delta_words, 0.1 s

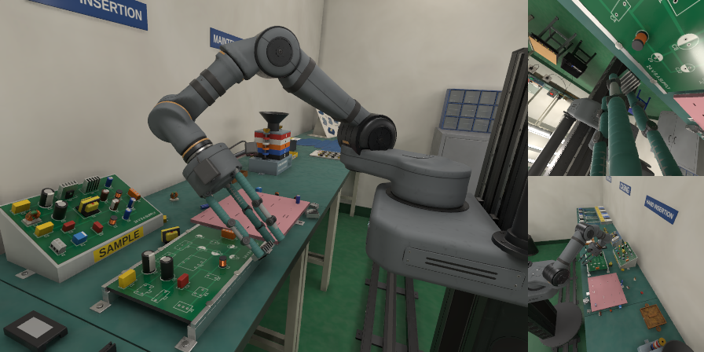R 20 274 504, 65 70 -28, -61 71 35, 40. Base. Camera 353, 1 28 96, 100 -5 0

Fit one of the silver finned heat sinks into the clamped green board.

R left 6 down 12 near 6 tipnear 4 ccw 3 tipright 1 close 3 B500500500
